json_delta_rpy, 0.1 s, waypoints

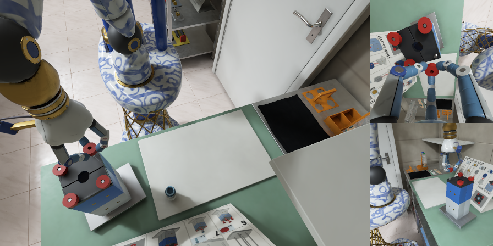R 445 -151 1120, 9 1 -100, -80 60 -7, 21, tips 0 -18 145, 16 10 145, -17 10 147. Base. Camera 671 -16 1535, -46 19 -87, 33 94 3

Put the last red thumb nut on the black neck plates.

{"arm": {"position": {"x": -9.0, "y": -11.6, "z": -6.0}, "rotation": {"roll": -0.2, "pitch": 4.4, "yaw": 7.3}, "grip": 0.13, "thumb": {"thumb_x": 0.0, "thumb_y": 27.8, "thumb_z": -16.9}, "index": {"index_x": -34.8, "index_y": -17.1, "index_z": -26.7}, "middle": {"middle_x": 36.5, "middle_y": -22.4, "middle_z": -32.0}}, "base": {"forward": 0.1, "left": 0.3, "turn_left": 0.0}}
